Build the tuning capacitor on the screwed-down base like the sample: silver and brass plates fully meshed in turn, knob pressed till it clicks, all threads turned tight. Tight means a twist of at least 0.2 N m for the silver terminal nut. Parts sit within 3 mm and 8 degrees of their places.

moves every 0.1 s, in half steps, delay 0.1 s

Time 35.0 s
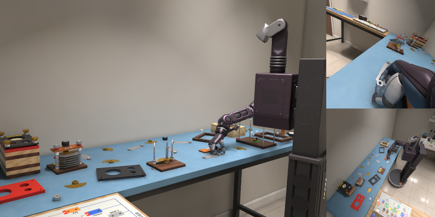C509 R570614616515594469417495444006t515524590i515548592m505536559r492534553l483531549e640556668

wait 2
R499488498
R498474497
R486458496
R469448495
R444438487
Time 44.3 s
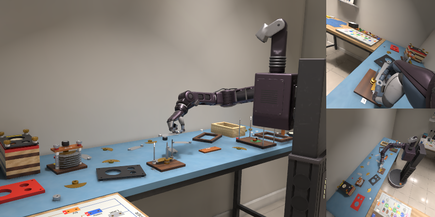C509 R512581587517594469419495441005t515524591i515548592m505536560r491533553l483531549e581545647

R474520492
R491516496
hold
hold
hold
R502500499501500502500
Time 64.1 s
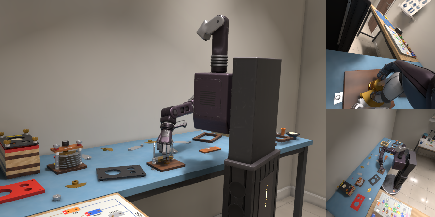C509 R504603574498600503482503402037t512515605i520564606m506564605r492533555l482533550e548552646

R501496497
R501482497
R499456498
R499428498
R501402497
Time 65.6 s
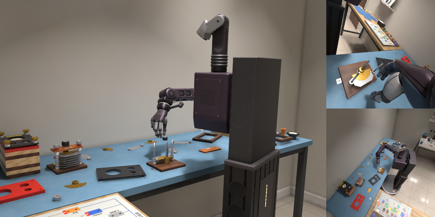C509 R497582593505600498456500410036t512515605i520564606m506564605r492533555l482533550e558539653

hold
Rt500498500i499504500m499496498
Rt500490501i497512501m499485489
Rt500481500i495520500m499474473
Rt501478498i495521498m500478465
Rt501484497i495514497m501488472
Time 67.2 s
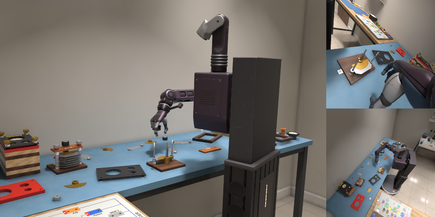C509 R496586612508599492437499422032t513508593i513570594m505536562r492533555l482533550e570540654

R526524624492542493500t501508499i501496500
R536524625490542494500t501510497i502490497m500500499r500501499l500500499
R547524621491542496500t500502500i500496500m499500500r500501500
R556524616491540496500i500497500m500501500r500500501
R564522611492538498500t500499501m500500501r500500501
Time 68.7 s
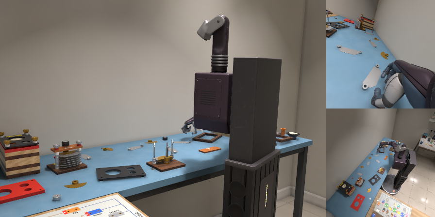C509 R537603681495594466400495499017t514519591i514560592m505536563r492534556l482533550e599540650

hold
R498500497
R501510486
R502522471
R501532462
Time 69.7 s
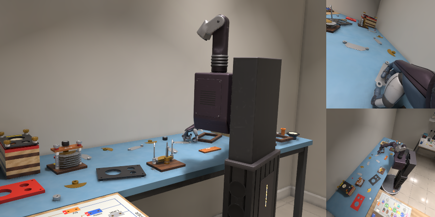C509 R537614673495594466400495499017t514519591i514560591m505536563r492534556l482533550e601543648

R499500498
hold
Rt500503500i500498500
Rt500505500i500495500
R499500498
Ri500495500
Rt500502500i500495500
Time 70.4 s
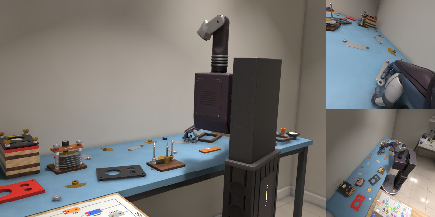C509 R537614674495594466400495499011t514523591i514556592m505536563r492534556l482533550e601543648

Ri501495500
Rt500497500i501495500
R499500498i501495500
Rt500500499i500499499
Rt500504499i500498498m500500499r500500499l501500499
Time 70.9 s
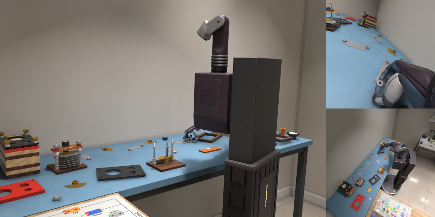C509 R537614674495594466400495499008t514522590i516549592m505536563r492534556l482533550e601543648

Rm500500497r500500497l501500498
hold
Ri500497499m500500497l500500498
Rt500502499m500500497r500500498l501498499
Ri501496499m500500498
Rl501499500
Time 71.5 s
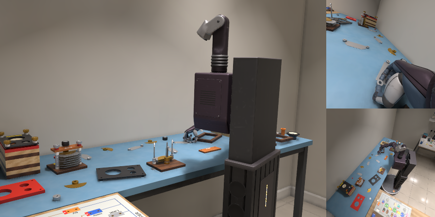C509 R537614674495594466400495499005t515525590i515550592m505536558r492534552l483531548e601543648

Rl501499501
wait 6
R499486498
R497472495
R487458482500496500500
R474452467500490500500
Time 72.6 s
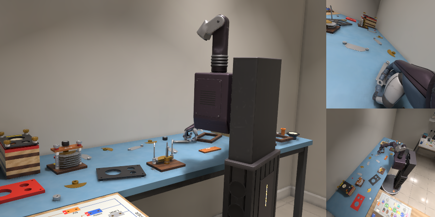C509 R536610672496594466400495498005t515525590i516550592m505536558r492534552l483530549e603541648

R454448441500480500500
R440446417500472500500
R437444400500466500500
R442442392500464500500e478490510
R451440387498464501500e477484511
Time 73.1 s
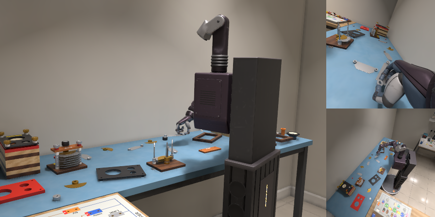C509 R523596651504594466404495474005t515525590i516550592m505536558r492534552l483530549e601538649

R459438385498464501500e474490511
R470438385498462501500
R478442390500464500500
R489452409500470500500
R495464436498478501500
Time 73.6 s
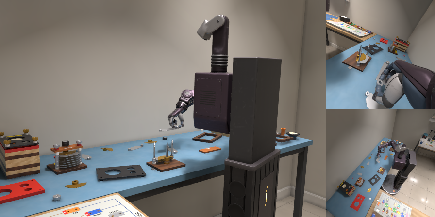C509 R516581624514594470417495445005t515525590i516550592m505536558r492534552l483530549e593536652

R499482466497488499500
R499494487
hold
hold
B498503500
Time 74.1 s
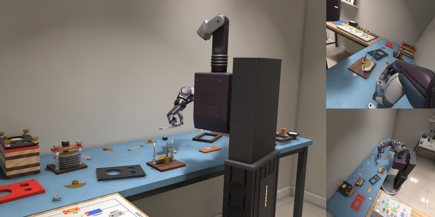C509 R516578619516594470420495441005t515525590i516550592m505536558r492534552l483530549e592536653

B493513500
B485528501
B479540501
B475547501
B474548501
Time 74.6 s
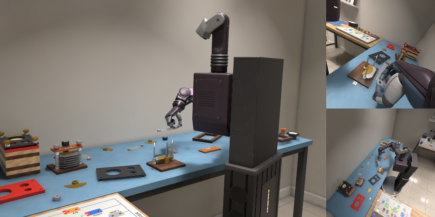C509 R512578602516594470420495441005t515525590i516550592m505536558r492534552l483530549e588536636

B477543501
B482533501
B490518500
hold
hold
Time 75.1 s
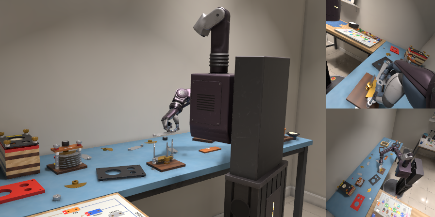C509 R509578585516594470420495440005t515525590i516550592m505536558r492534552l483530549e585536619

hold
hold
hold
hold
hold
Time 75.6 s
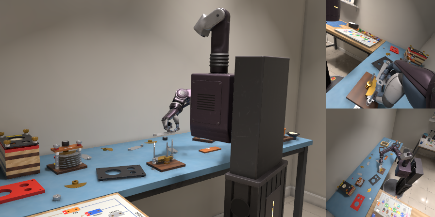C509 R510578586516594470420495440005t515525590i516550592m505536558r492534552l483530549e585536620

hold
R496520498
R494538497
R496532498
hold
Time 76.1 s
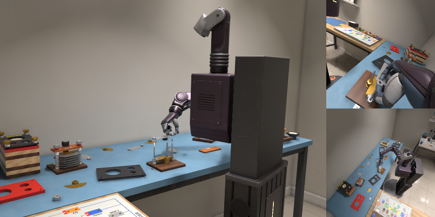C509 R509584586517594469420495440005t515525590i516550592m505536558r492534552l483530549e584538619

hold
hold
R499500498503498505500
R498504501504496511500
R500510500504496511500
R501514497
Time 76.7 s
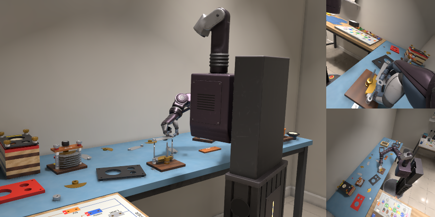C509 R509585586512595472421492439005t515525590i516550592m505536558r492534552l483530549e586538619

R499520498
R499522498
R499514498
hold
hold
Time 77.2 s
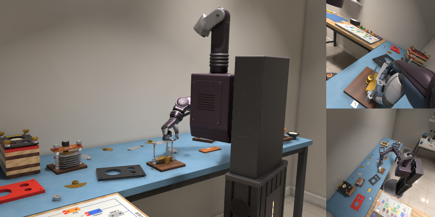C509 R509589586511595472422491439005t515525590i516550592m505536558r492534552l483530549e585540619

hold
R499518498
R499534498
R499532498495500496500
R499518498491498492500
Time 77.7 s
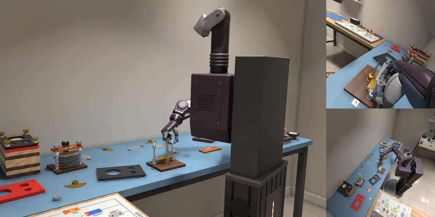C509 R509594586512595471421491439005t515525590i516550592m505536558r492534552l483530549e584542619

R499508498482498485500
R499502498476498482500
R500498500476498482500
R499498498479498484500
R499498498488498491500
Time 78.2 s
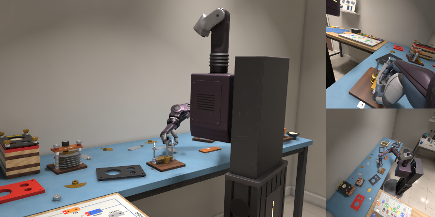C509 R509595586526585454421491439005t515525590i516550592m505536558r492534552l483530549e578546619

hold
hold
R499498498502500499500
hold
hold
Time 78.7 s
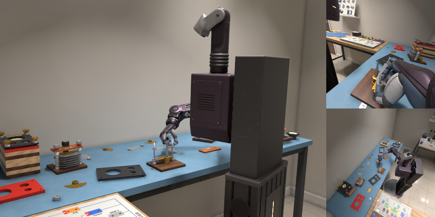C509 R509595586528584453422491438005t515525590i516550592m505536558r492534552l483530549e577546619

R501500497506500506500
R501498497513500511500
R501498497517500513500
R500498496518500515500
R500502496517500513500e516486500
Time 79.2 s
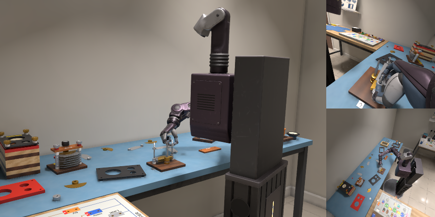C509 R509595586520590462423491437005t515525590i516550592m505536558r492534552l483530549e581544619

R501508497512500509500
R499528498507500505500
R499546498
R499544498
R499534498
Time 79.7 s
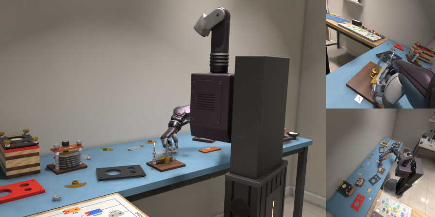C509 R509602586516593468423491437005t515525590i516550592m505536558r492534552l483530549e581546618

R501518497
hold
hold
R499500498t500501499i501497499
R499502498i500499500
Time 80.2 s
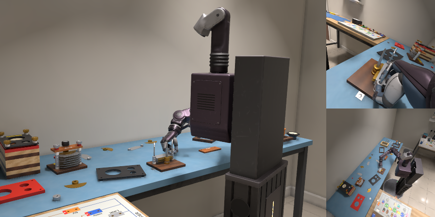C509 R509605586516593468423491437005t515525590i516550592m505536558r492534552l483530549e581547618

R499500498t500499500i500501500
Rt499496500i499503500
R499498498t499494501i499505500
R499492498t499492500i499510499m500500502r500500502l500501500
R499468498t500497500i499508499m500500503l499502501
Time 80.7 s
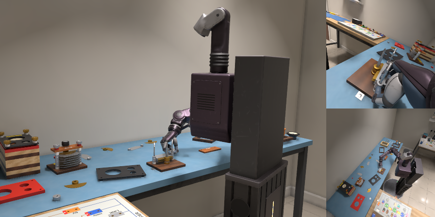C509 R509604586516593468423491437014t514519591i515555592m505536558r492534552l483531549e581547618

R499440498i499504500m500500504
R501406497t500502500r500500502
R501384497
R501396497e508456507
R499424498
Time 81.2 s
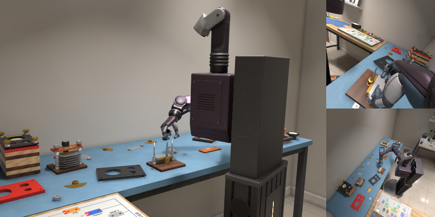C509 R509582586516594469423492437016t514519590i514559592m505536562r492534555l482532550e584538619

R499460498
R499486498
R499498498
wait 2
Rt500498503i500503504m500500504
Rt500491510i501512511m499504519
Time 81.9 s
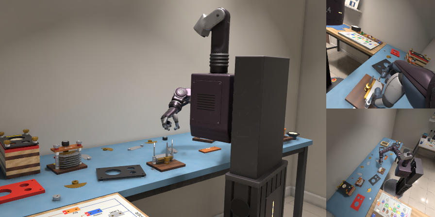C509 R509576586516593468423492437016t514519590i514559592m505536562r492534555l482532550e584536620

Rt500479514i502523513m499521536
Rt501475510i504524508m500541537
Rt499480503i504515502m501544525
Rt499489499i504507499m501536508
Rt498495499m501519501
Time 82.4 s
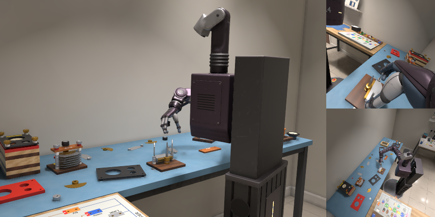C509 R509576586516593468423492437076t514493604i518587605m505577606r492534555l482532550e584536620

hold
hold
B501499494
B503497482
B506494467
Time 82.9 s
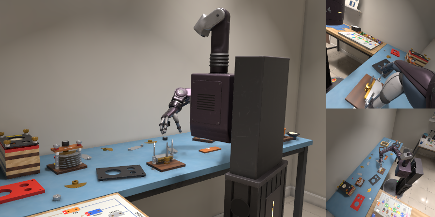C509 R510576587516593468422492438081t512490603i520589604m505589605r492534555l482532550e586536620

B508491454
B509489442
B510488433
B511488428
B512487425
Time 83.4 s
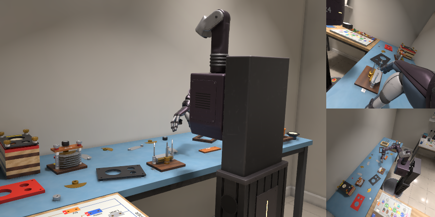C509 R528576602509593465411491455081t512490603i520589604m505589605r492534555l482532550e611536618

B512487426
B511487431
B509489440
B508491450
B506494462
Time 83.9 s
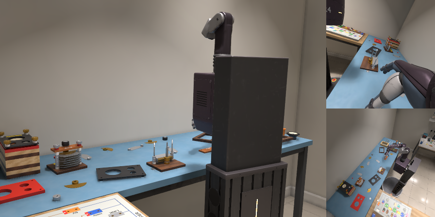C509 R554577614500593464403491478081t512490603i520589604m505589605r492534555l482532550e637536610

B504496476
hold
hold
hold
hold
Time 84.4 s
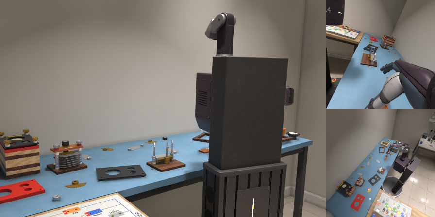C509 R560576616498593464402491484081t512490603i520589604m505589605r492534555l482532550e641536608

hold
R501502503t500501500i500499500m500499499
R512510519505506499500t500511501i500488501m500488500
R526520538510514499500t500513501i500486501
R549532563517522498500t500514500i500487500m500488500
